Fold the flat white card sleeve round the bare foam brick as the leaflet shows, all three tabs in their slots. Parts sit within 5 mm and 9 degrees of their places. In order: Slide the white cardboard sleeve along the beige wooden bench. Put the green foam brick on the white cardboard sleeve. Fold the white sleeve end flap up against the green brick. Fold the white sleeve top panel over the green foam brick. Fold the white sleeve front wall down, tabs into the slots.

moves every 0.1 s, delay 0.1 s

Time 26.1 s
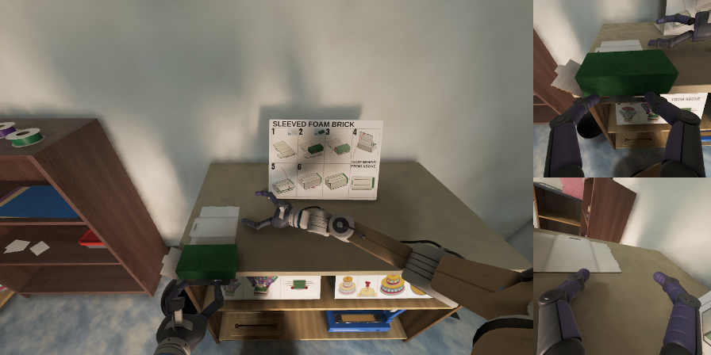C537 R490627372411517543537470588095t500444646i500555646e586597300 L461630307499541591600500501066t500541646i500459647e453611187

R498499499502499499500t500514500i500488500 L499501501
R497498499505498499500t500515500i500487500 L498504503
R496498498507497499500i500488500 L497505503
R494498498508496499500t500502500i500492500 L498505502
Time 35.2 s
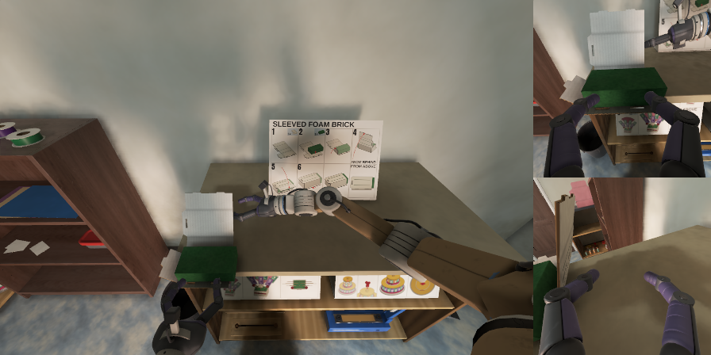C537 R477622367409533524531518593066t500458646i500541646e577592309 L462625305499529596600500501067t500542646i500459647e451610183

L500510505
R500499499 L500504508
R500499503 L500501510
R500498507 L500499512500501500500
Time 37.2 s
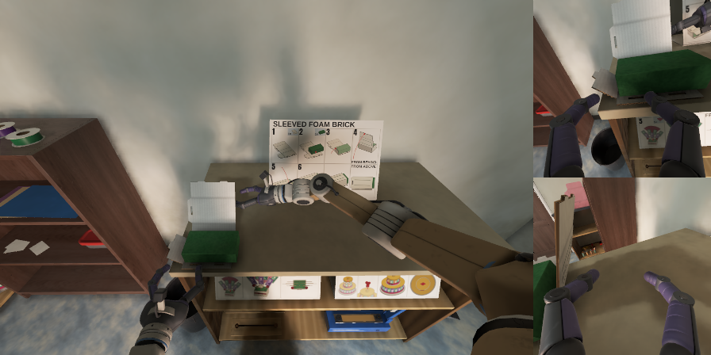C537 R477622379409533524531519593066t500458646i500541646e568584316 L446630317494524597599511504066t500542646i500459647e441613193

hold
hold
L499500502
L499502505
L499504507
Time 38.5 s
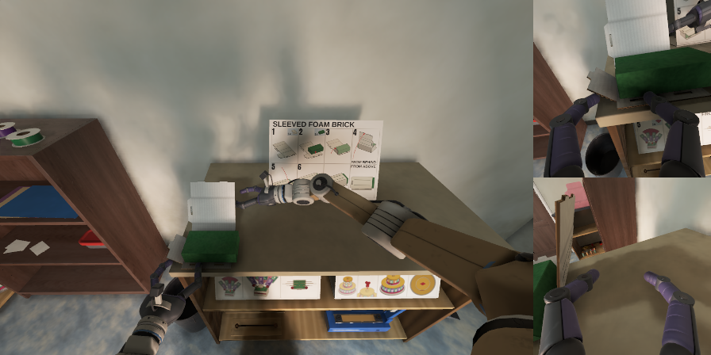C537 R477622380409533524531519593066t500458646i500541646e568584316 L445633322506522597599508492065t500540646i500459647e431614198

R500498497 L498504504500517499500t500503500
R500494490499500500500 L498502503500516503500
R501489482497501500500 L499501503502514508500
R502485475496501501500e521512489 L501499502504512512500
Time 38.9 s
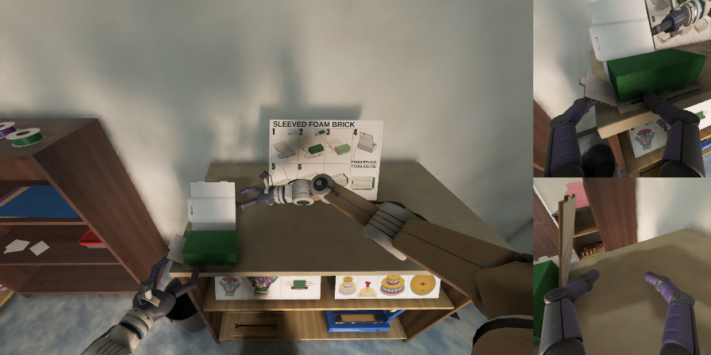C537 R477622378409533524531519593066t500458646i500541646e570585315 L445633324529520594595507469065t500541646i500459647e417612203

R502483471496501501500 L501499501505512513500t500502501
R501483470495501501500 L502499502505513513500
R500484472495501501500 L501500502504513511500t500503501
R498490472494501501500 L501500502504513509500t500504500i500501500
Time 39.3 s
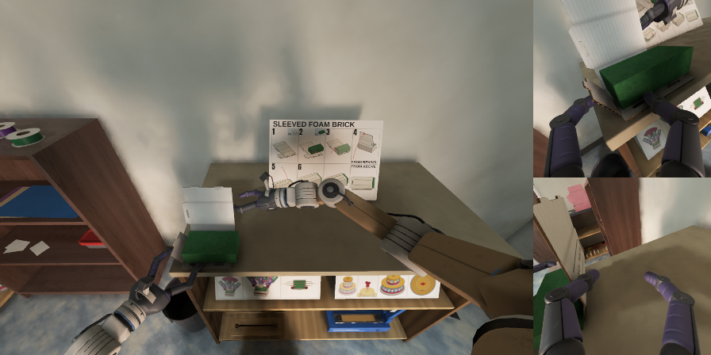C537 R477616367409534524533525591066t500459646i500541646e579590310 L445631326542518589586524455065t500540646i500459647e409609208

R496497473493502501500 L501501502503512507500
R493504473492503501500 L501502501502508505500
R491507473492504500500 Lt500505500
R489506475493503500500 L500503498
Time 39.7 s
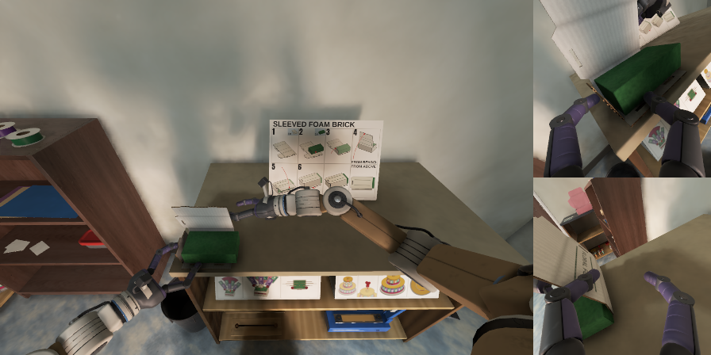C537 R476614356410536523536535587066t500459646i500541646e582595304 L446630327553517583576532444065t500540646i500459646e404605214

R487503477494502499500
R485501478496501499500
R485501480496501498500 Lt500505500
R486501482494503497500 Lt500505500
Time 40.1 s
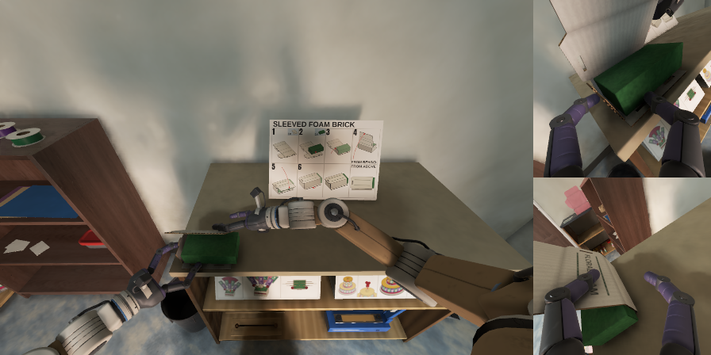C537 R471616346411539523539542582066t500459646i500541646e579599300 L446630327554517583576533444065t500541646i500459646e403605214

R487502485492504496500
R488503488491505496500
R490503491492505496500t500497500e481505496
R494502494495504497500 Lt500505500
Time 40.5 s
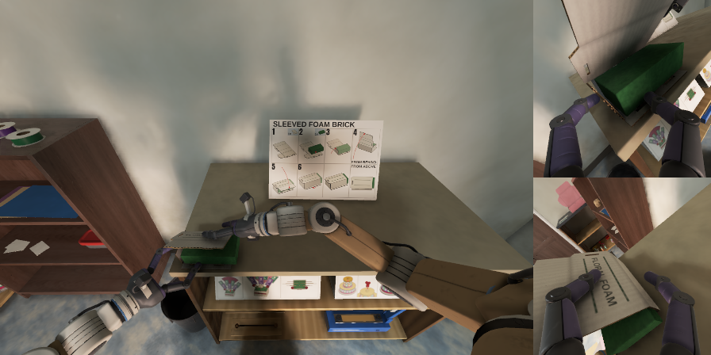C537 R466618341414545523546549574064t500461646i500541646e573600299 L446630327554517583576533444066t500541646i500459647e403605214

Rt500496500
hold
Lt500505501
hold
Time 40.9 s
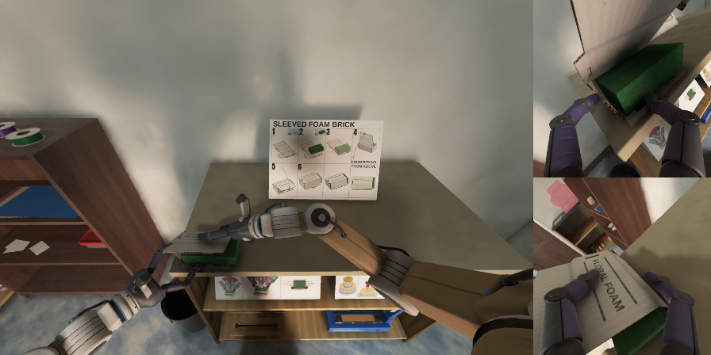C537 R464618339416548524550551570066t500459646i500541646e570602298 L446630327554517583576533444066t500541646i500459647e403605214

hold
R502499504502499501500 Li500502500
R504498509504498502500e500500499
R506498511505498502500e499501498 Lt500505500
R506498511505498501500e500501499 L501504498500501503500
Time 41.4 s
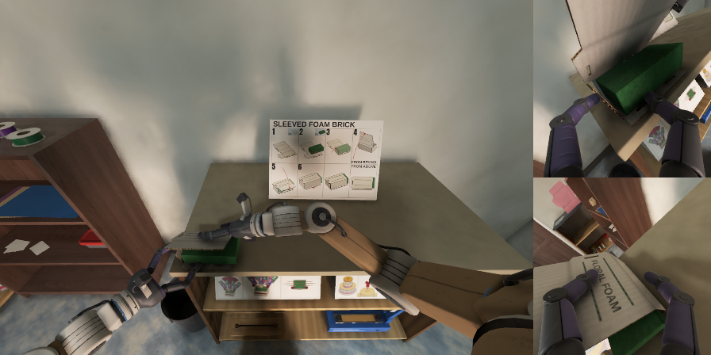C537 R465618341415547524548550572069t500456646i500541646e571602298 L446630327554517583576533444066t500542646i500459647e403605214

R506498512506497501500t500502500e502499502 L502503499500503503500
R506498512505497502500 L501503500500505503500
R506498511505498502500t500503500 L501503500500505503500
R505497510505498502500
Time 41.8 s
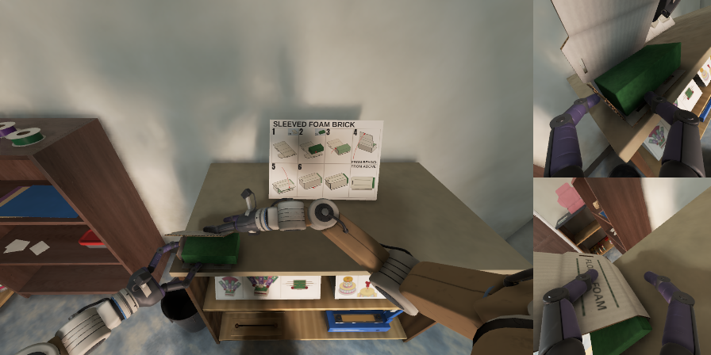C537 R467618346413543524544546577068t500457646i500541646e571601298 L446630327557517581574533441065t500542646i500460646e402604216

R503497505t500502501
L501504497500500502500i500500501
R499499495499501500500
R498500490497502499500
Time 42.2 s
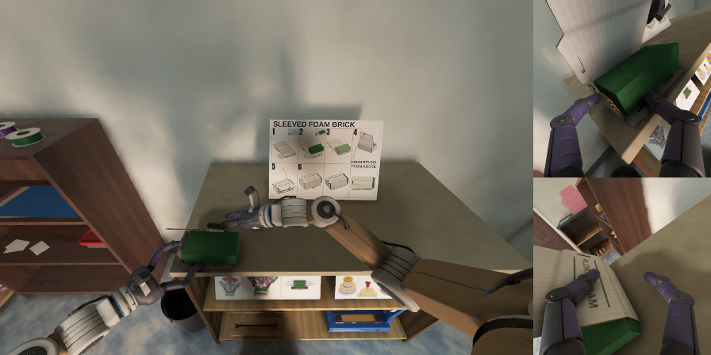C537 R468617349412541524542543580065t500459647i500541646e572601299 L446630328558517580572534440065t500542646i500460647e402604217

R496501486496503498500
R495500485495504498500t500499499
R496500485495504498500
R496501485495503498500
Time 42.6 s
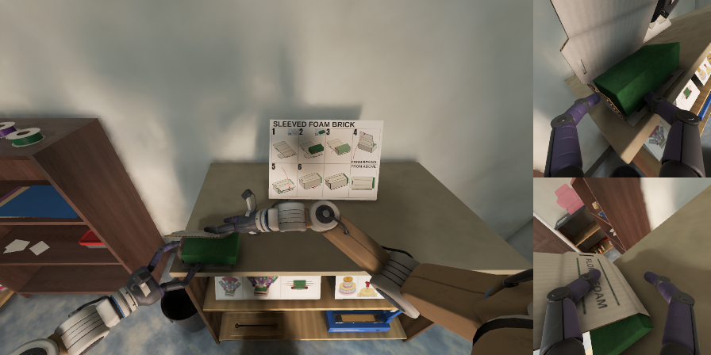C537 R467618345414544525546547576064t500461647i500541646e571602297 L446630327558517580572534440066t500541646i500459647e402604217

R496501485495502498500t500496500 Lt500506500i500501500
R496501487496502498500t500495500e492504493 Li500501499
R498500491t500495500
Rt500495500
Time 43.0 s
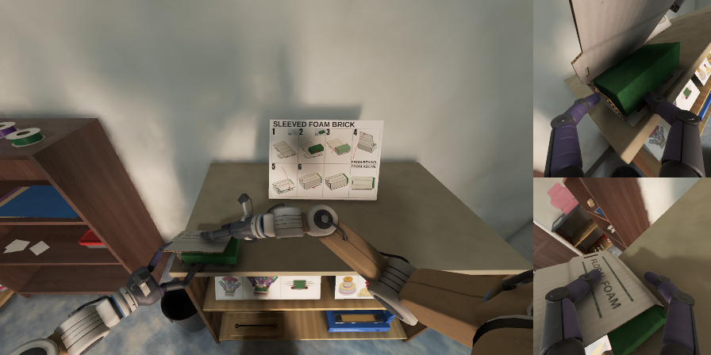C537 R465618340416548526550551570064t500461646i500541646e569604294 L446630327558517580572534440066t500541646i500459647e402604217

hold
hold
Rt500497501
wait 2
Le493496503
Rt500498500 Le485490504
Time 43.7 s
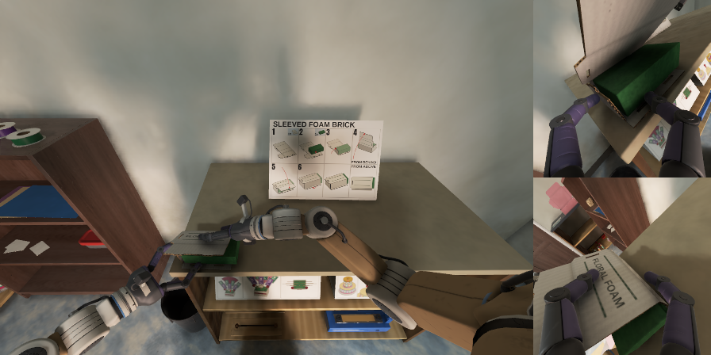C537 R465618339416548526551551569067t500458646i500541646e568605293 L446630327558517579572534440066t500541646i500459646e402604217

Le483487506
Rt500499500 Le483487507
Le484487508
Le485486510
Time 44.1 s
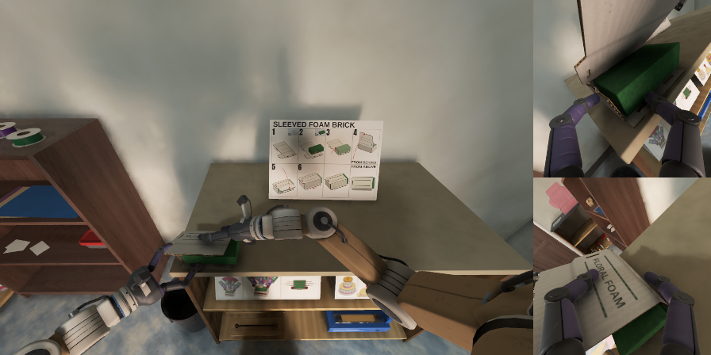C537 R465618339416548526551551570067t500458646i500541646e568605293 L447630328558517579572534440066t500541646i500459646e395599219

Lt500505500e487485511
Le489487511
Li500501501
hold
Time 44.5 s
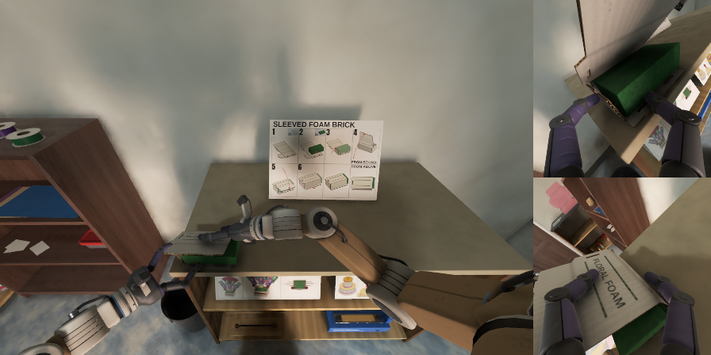C537 R465618339416548526551551570067t500458646i500541646e568604293 L447630327558517579572533440066t500542646i500459646e389593223

Rt500499500 Li500502501
Rt500500499 Li500502500
Rt500500499
Rt500501500 Lt500504500i500502500e499497504
Rt500500501 Le495492509
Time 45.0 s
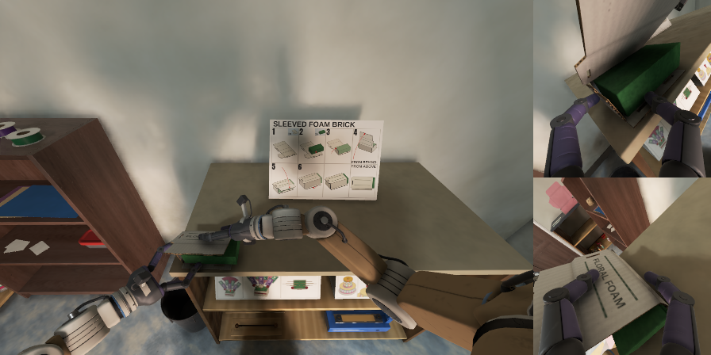C537 R465618339416548526551551570066t500458645i500541646e568604294 L447630327558517580573533440066t500542646i500458647e389593223

R501499499500500500500 Le493488512
Le493486514
L500503498i500503499e494486515
Le496487516
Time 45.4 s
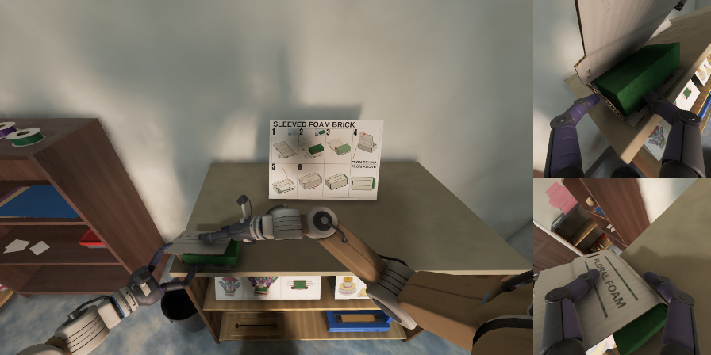C537 R465618339416548526551551569066t500458646i500541646e568605293 L447630327558517580572533440067t500542646i500458647e386588227

Le497487516
Le498487517
hold
R500499499t500500499 Le501496507
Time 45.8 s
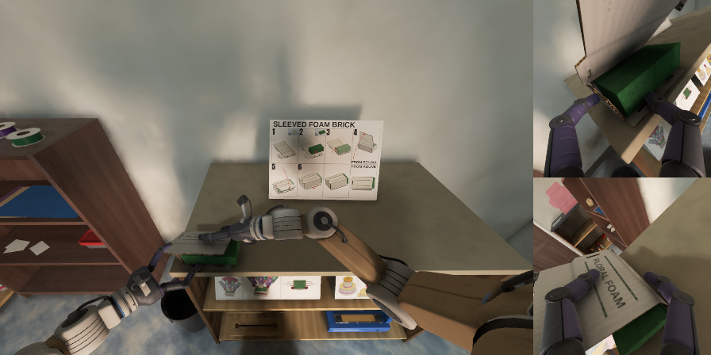C537 R465618339416548526551551569066t500458646i500541646e568604293 L447630327558517579572534440067t500542646i500459646e384582233

Lt500503500i500503500
hold
Lt500502501
hold
R500502498501498501500 L501503498500501502500
